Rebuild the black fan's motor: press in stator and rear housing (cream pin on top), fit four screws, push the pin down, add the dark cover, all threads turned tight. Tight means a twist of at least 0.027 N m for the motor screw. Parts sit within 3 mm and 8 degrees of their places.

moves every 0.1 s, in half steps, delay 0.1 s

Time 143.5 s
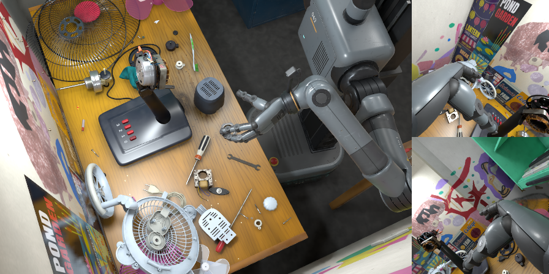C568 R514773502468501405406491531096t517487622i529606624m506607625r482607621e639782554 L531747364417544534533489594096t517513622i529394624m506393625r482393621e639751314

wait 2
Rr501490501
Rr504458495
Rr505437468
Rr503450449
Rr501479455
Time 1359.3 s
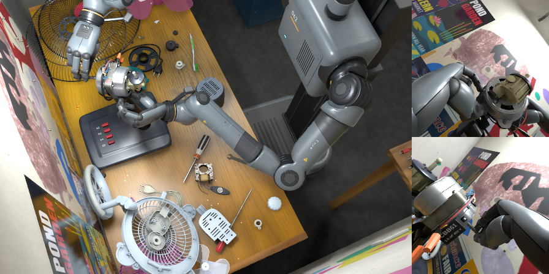C568 R428746392478586453480449416002t516537623i524556625m506555625r486543556e504738495 L452755378413468539532523592000t517465607i525444609m506456575r487460567e575791338

L496498500499496495500t500497500i499504500
L495498501t500496500i500499500
L495500501499498497500t501498499i500503498
L494498499488500500500t501493496i499510493m500500497r500500497e497486489
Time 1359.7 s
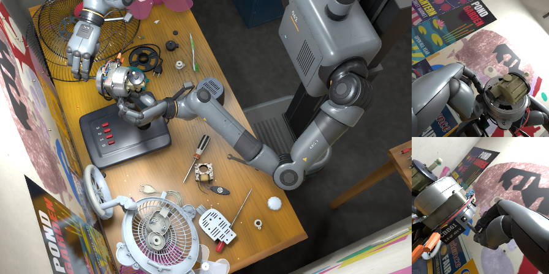C568 R428746393478586454480450416002t516537623i524556625m506555625r486543556e504738495 L452755378411472537531523592000t517463607i525446610m506456575r487460567e575790338

L495498497469504505500t502488493i499516489
R501502498 L495496497454506510500t503485493i499516489m500500497r500500497
L495496497450508509500t503485493m500500497r500500497
Ri499489495m500495497 L495496497448508508500m500500497r500500497
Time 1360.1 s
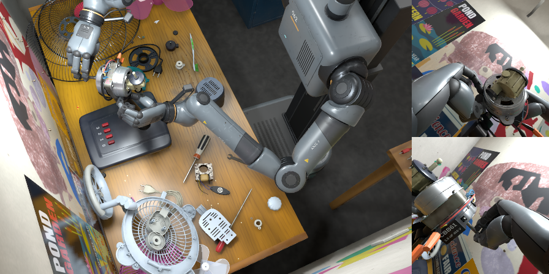C568 R428746393478586454480450416002t516537623i524556625m506555625r486543556e504738496 L452755378414477545532545583000t517464607i524447609m506456571r487460564e576785333

L496494500448506508500m500500497r500500497
L496496500460504508500t503484492m500500497r500500497
L496496502479502504500
L496498502m500500497r500499497
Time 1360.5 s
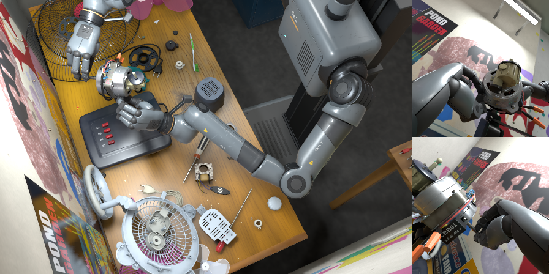C568 R428746392478586454480450416002t516537623i524556624m506555624r486543556e504738496 L452755378417488554532570564000t518464607i524448609m506456567r487460560e578781329

hold
Lm500500497
Lt501491496i500508495m500500499
L496498502497500501500t499500500i500501500m500500502r500501501
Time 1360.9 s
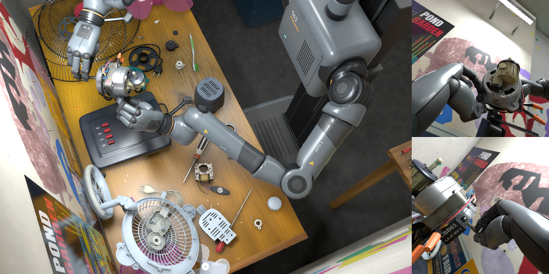C568 R428746392478586454480450416002t516537623i524556624m506555624r486543556e504738495 L452755378417489554532570563000t518464607i524448609m506456564r487459557e578781329

L498500503512502500500t500501500i500499500m500500502
L498502503539504498500t500502500i500498500e493520519
L500504504559506496500t500503500i500497500
L501504505565506497500t500504500i500496500
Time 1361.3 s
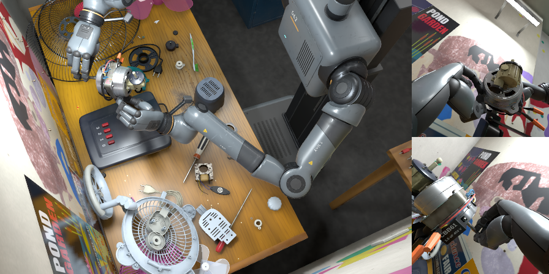C568 R428746392478586454480450416002t516537623i524556624m506555624r486543556e504738496 L452755378418480553534557574000t518465607i525446609m506456566r487460558e577785332

L501504505552504499500t500506501i501493500m500500503r500500503
L501502503526500499500t500506501m500500506r500500505
Lt499505501m500500506r500500506
Lt499500500m500500505r500500505
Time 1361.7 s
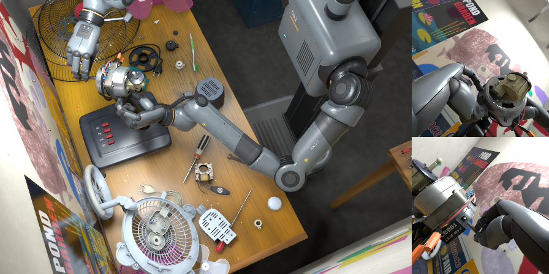C568 R428746392478586453480449416002t516538623i524557624m506556624r486543556e504738495 L452755378418466547536533587007t518472607i525440609m506456570r487460562e576790337

Lt500496500
L500500500505496496500t500495500i499505500m500500502r500500502
L502500501513490489500t500495500
L501498503514488488500i500505500
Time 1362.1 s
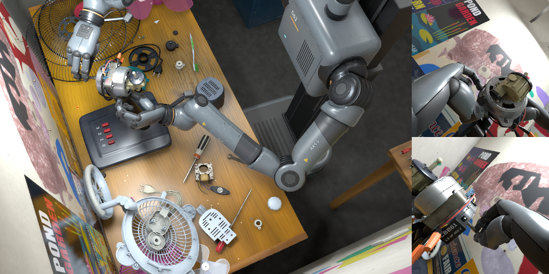C568 R428746392478586453480450416002t516538623i524557624m506556624r486543556e504738495 L452755378416467544535529589004t517469608i525442609m506456574r487460566e576790338

L500498504508492491500t500497500i500498500
L499498502501496494500t500497500
L496498500499496495500t500497500
L496498500498496496500t500496500
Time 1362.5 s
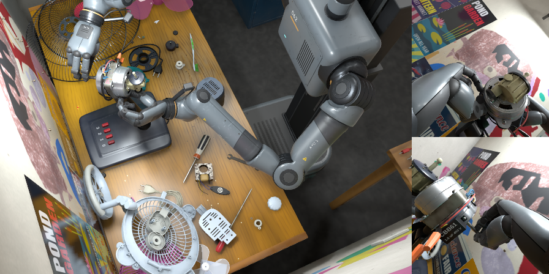C568 R428746393478586454480450416002t516537623i524556624m506555624r486543556e504738496 L452755378412471537532523592001t517466607i525441609m506456575r487460567e575790338

hold
L495498497489500503500t501496501
L494496494469504505500
L495494492455506508500e506468466
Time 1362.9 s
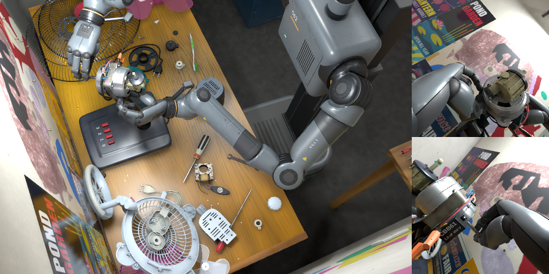C568 R428746393478586454480450416002t516537623i524556624m506555624r486543556e504738496 L452755379412473539531528591000t517463607i525441609m506456575r487460567e575789336

L494494491450506509500t501497500
L494496494448508508500t500499499i500503499
L495494497447508510500t500493496i499509496m500500498r500500498
L494494499460506508500t501486492i499514492m500500497r500500497
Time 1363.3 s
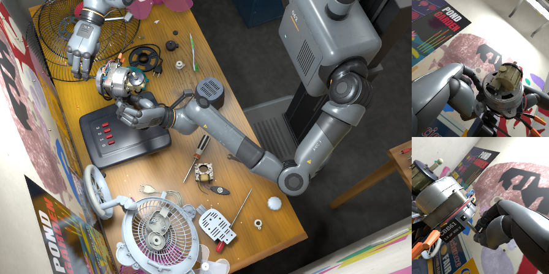C568 R428746393478586454480450416002t517537623i524556624m506555624r486543556e504738496 L452755378415484551532561573000t518463608i525442609m506456575r487460566e577782330

L496496500479502504500t502484491i499513492m500500497r500500497
Lt502485492i499508495m500500497r500500497
Li499508496m500500497r500500497
Lm500500497r500500497
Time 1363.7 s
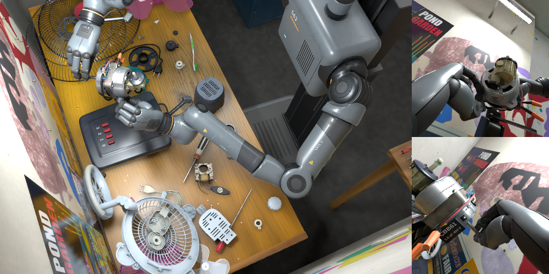C568 R428746393478586454480450416002t517537623i524556624m506555624r486543556e504738496 L452755378417489554532571563000t517461606i524449605m506456571r487460562e578781329

Lt502487494i499506497r500500499
L498492499499500502500t501495497i500500499m500500502r500500502
L498494499513502501500t500504500i500492502m500500505r500500505
L499498497540504499500t500507501i501490503m500500506r500500505
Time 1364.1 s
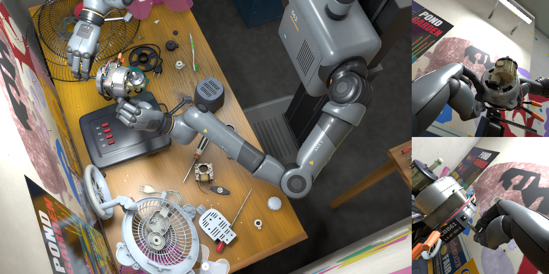C568 R428746393478586454480450416002t517537623i524556624m506555624r486543556e504738496 L452755378417489555532571563000t517461606i524449605m506456570r487460562e577782329

L500502500560506497500t500507502i501490504
L502506504565506497500t500506502i500495502r500500502e490536536
L502506504550504498500t500505502i500499501
L501502503524502498500t500504501
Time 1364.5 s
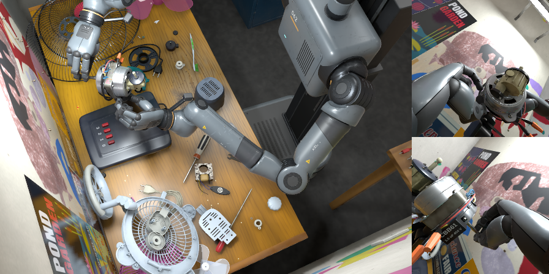C568 R428746392478586453480450416002t516537623i524556624m506555624r486543556e504738495 L452755378418469548536538585005t517468607i525438609m506456575r487460567e576789336

L500500500507500500500t500501500
hold
Lt500498500
L502498501505496496500t500494500i499506500
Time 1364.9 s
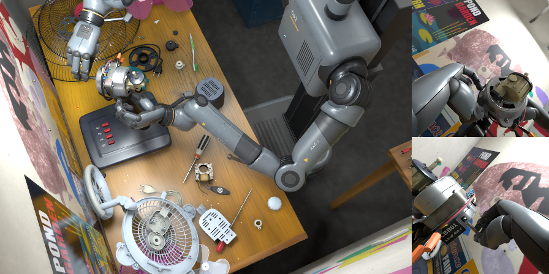C568 R428746392478586453480450416002t516538623i524556624m506555624r486543556e504738495 L452755378418466547536533587007t517471608i525439609m506456575r487460567e576789336

L501498503513490489500
L501498503516488486500i499506499
L499498502506490490500i500499499
L497498501501494494500t500497500
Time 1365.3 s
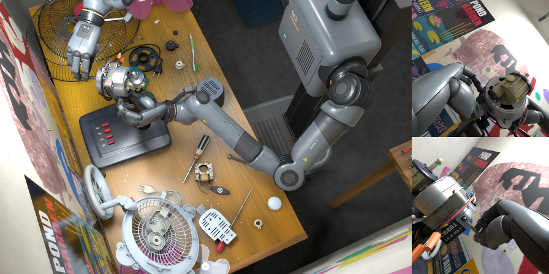C568 R428746393478586453480449416002t516538623i524556624m506555624r486543556e504738495 L452755378413469539533523592000t517466608i525445609m506456575r487460567e575790338

L495498501499496495500t500497500
Lt500496500
L494498499
L493496496487500502500t501496500
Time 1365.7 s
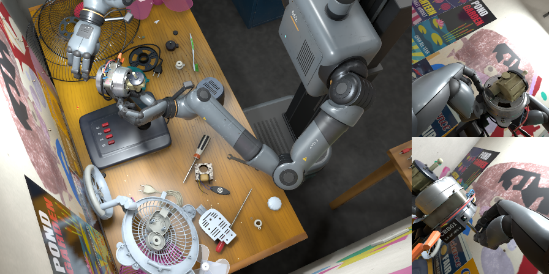C568 R428746393478586454480450416002t516537623i524556624m506555624r486543556e504738496 L452755379411472537531523592000t517464607i525442609m506456575r487460567e575790338

L492496493469502505500
L494494491455504508500
L494496494450506509500t500502501
L494494494447508510500t500496498i499506497m500500499r500500499
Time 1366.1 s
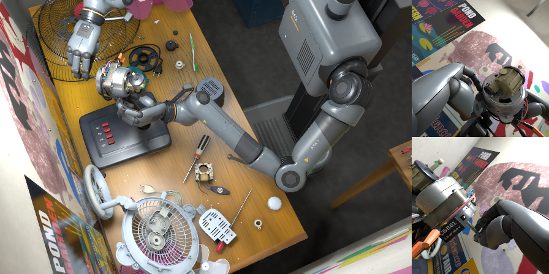C568 R428746393478586454480450416002t517537623i524556624m506555624r486543556e504738496 L452755379413478545532545584000t518462607i525442609m506456575r487460567e576786333

L495492497447508510500t501489495i499511494m500500497r500500497
L494494499461506507500t502484492i499515491
L495494497479502504500t502485492i499510494m500500497r500500497
Lt501485492m500500497r500500497
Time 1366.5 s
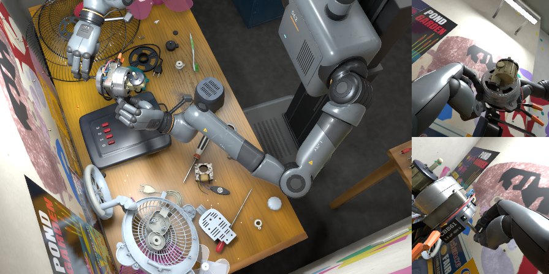C568 R428746393478586454480450416002t517537623i524556624m506555624r486543556e504738496 L452755378417489555532570564000t518461606i524449605m506456572r487460564e578782329

Lm500500497r500500497
Li499509495m500500497r500500497
L497492498t502487493i499507496m500500499r500500499
Lt501495498i500501500m500500502r500500502
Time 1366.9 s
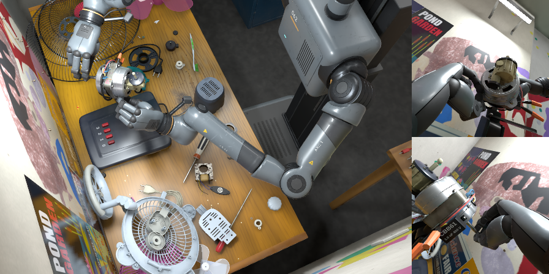C568 R428746393478586454480450416002t517537623i524556624m506555624r486543556e504738496 L452755378417489555532571563000t517461606i524449605m506456568r487460560e578782329

L498494499513502501500t500504501i500493503m500500505r500500505
L498496499540504499500t500507501i501490503m500500505r500500506e492518516
L500500500560504497500t500508501i501490503m500500504
L501504503565506497500t500506501
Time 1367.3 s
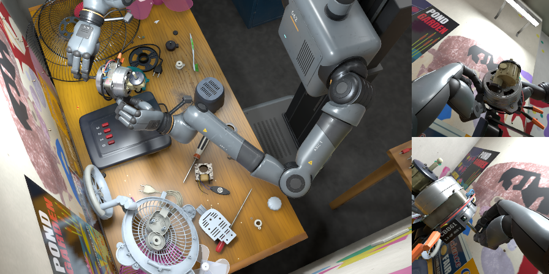C568 R428746392478586454480450416002t517537623i524556624m506555624r486543556e504738495 L452755378418480553534557575000t517465607i525442608m506456573r487460566e577785332

L500506504550504498500t500505501
L501502503526502499500t500504502
hold
L500500500t501501501i500501500
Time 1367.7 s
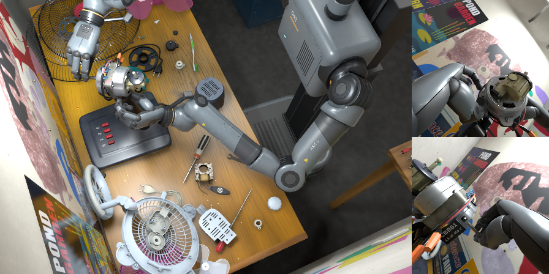C568 R428746392478586453480449416002t516537623i524556624m506555624r486543556e504738495 L452755378418466547536533587007t517471608i525438609m506456575r487460567e576790337

Lt501500501
L499498502502496497500t500494500i499505500
L501498503508490491500t500499500
L498496503508488486500i500505500
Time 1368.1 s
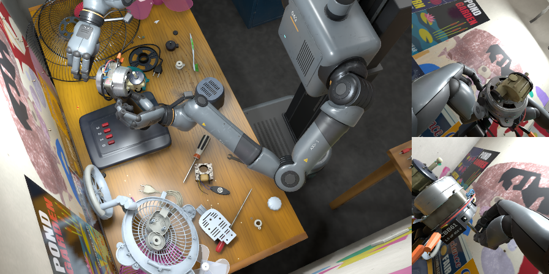C568 R428746392478586454480450416002t516537623i524556624m506555624r486543556e504738495 L452755378417467545535531588005t517470608i525441609m506456575r487460567e576790337

L496498502505490489500t501497498i500502498r500500499
L497496501500494493500t501492497i500505496m500500497r500500497
L497496501498496496500t501487495i499508494
Rt502517493i499489496 L498496499499496497500t501487495i499509495m500500497r500500497
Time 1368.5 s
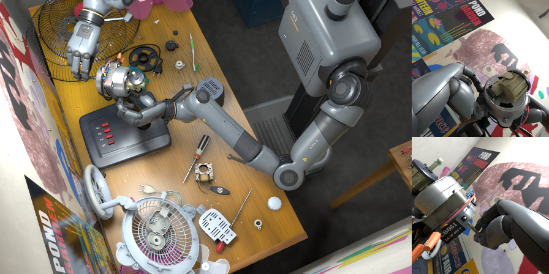C568 R428746393478586453480449416002t516537623i524556624m506555624r486543556e504738495 L452755379412472539532526591002t517468607i525445607m506456573r487460565e575789337

Lt502486494i499511494m500500497r500500497
L496498500489502503500t502489496m500500497r500500497
L497496498471504506500i499510495m500500497r500500497
L497496498456506506500i499511494m500500497r500500497
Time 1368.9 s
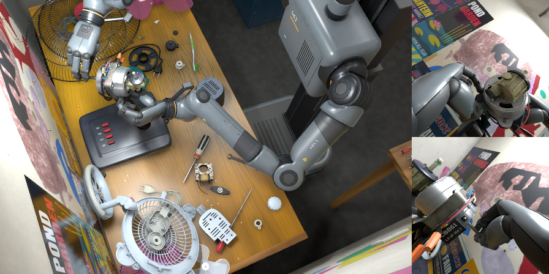C568 R428746393478586454480450416002t516538623i524557625m506556624r486543556e504738495 L452755378412474540531531590000t517464606i525446607m506456569r487460561e575788336

L497494498451506508500t502488495m500500497
L496494500452506510500m500500497r500499498e505468473
L496494500453506509500
L496494500462504505500m500499498r500499498
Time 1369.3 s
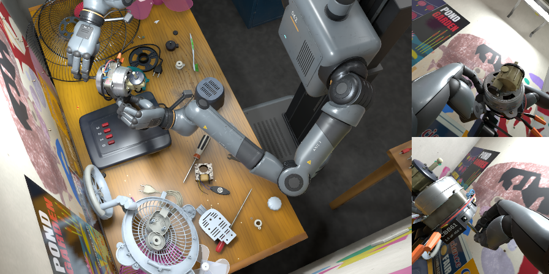C568 R428746392478586454480450416002t516538623i524556625m506555624r486543556e504738495 L452755378416484551532561572000t517464606i525447608m506456565r487459558e577782329

L496496500480502502500
L496498502
L496498502499500502500m500500499r500498499
hold
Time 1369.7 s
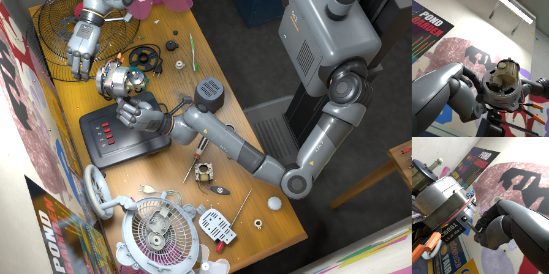C568 R428746392478586454480450416002t516538623i524556625m506556624r486543556e504738495 L452755378417489554532571563000t518464607i524447608m506455564r487458557e577781328

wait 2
Lt501494497i500505497
L496498502502502501500t500501500i500501500
L498500503524504498500i500499500
L500504504551504496500t500502500i500498500
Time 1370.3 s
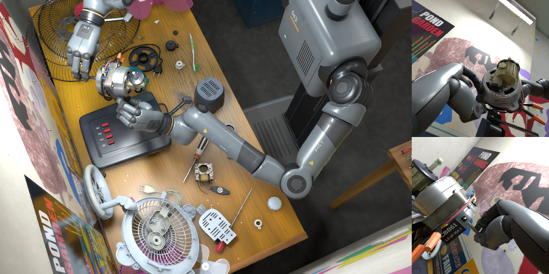C568 R428746392478586454480450416002t516538623i524556625m506555624r486543556e504738495 L452755378417487555532569565000t518465607i524448607m506455563r486457556e577782329

L500506504565504497500t500503500i500497500
L501506505561504500500t500504500i500496500
L501504503538504500500t500505501
L500500500514502499500
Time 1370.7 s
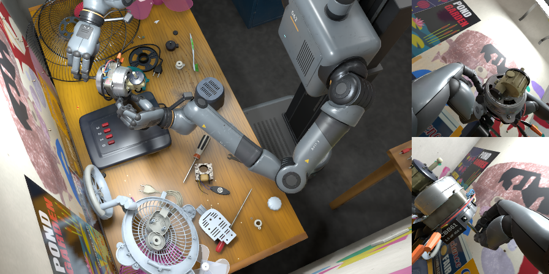C568 R428746392478586453480450416002t516538623i524557625m506556624r486543556e504738495 L452755378418467548536536586002t518468606i525444608m506455563r486457556e576790337

Lt500500501i500497501m500501504r500502504
hold
Rt504516494m500495498 L502500501501498498500t500498501i500502501m500501511r500502510
L499498502506492494500t500495501i500504501
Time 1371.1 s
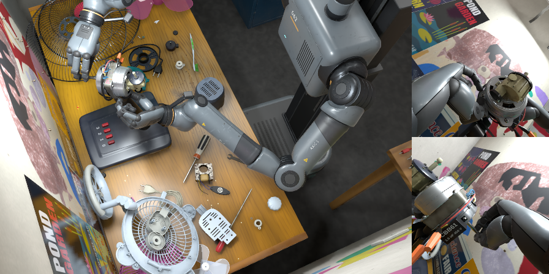C568 R428746392478586454480450416002t516538623i524557625m506556624r486543556e504738495 L452755378418466547536533587005t518470607i525441608m506456567r487459560e576790337

L499498502510488487500t500494500i500505500
L499498502507490488500i500505500
L497496501502494492500i500505500
L495498501499496495500t500496500i500500499
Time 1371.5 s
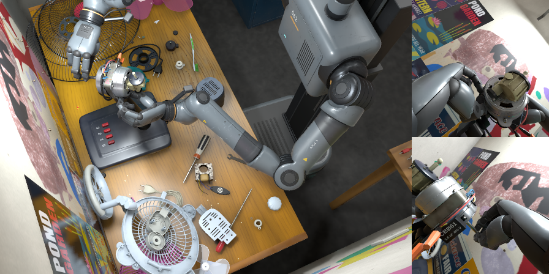C568 R428746393478586454480450416002t517538623i524557625m506556624r486543556e504738496 L452755378413470539532526591000t517466607i525446610m506456575r487459567e575790338

L495498501498496496500i500499499
Lt500499500i500504498
L496498500496500500500t500496498i499509496m500500497r500500498
L494498499480502502500t501491495i499514492r500500497
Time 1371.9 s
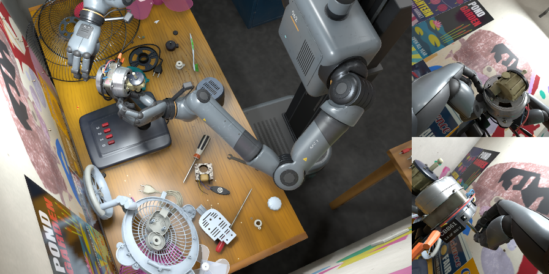C568 R428746393478586454480450416002t517538623i524557625m506555624r486543556e504738496 L452755378412472538531526591000t518464607i525446609m506456575r487459567e575789337

L494498499464504506500t502488494i499514491m500500497r500500497e504474474
L494496499454506510500m500500497r500500497
L494496499453506509500m500500497r500500497
L496496500451506508500t502487494m500500497r500500497
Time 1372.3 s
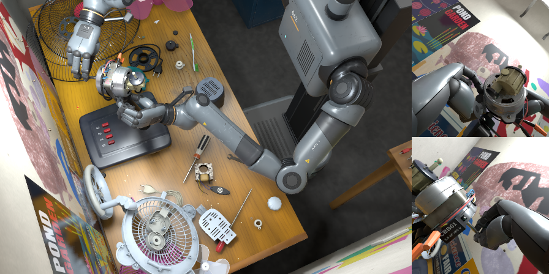C568 R428746393478586454480450416002t517537623i524556625m506555624r486543556e504738496 L452755378414479547532551580000t517465607i524447609m506456571r487459563e577784332

L496496500454506507500m500500497r500500497
L495496501471504506500
Lm500500497r500499497
hold
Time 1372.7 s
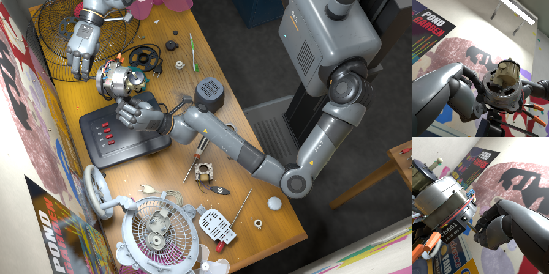C568 R428746392478586454480450416002t517537623i524556625m506555624r486543556e504738496 L452755378417488554531571564000t518465607i524448609m506456567r487459559e578781329

L495498504498500499500m500500497r500499498
hold
hold
Lt501490495i499509494m500499499r500499500
